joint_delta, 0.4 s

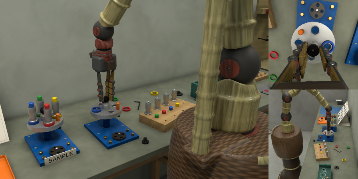R joints -18 11 36 96 0 37 -171, 524 165 160, 0 0 -100, -17 99 0, 30. Torso joints 268. Base. Camera -416 675 618, 76 -53 -37, -57 -82 1

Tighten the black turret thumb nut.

R500501499499499502521470 B500500500
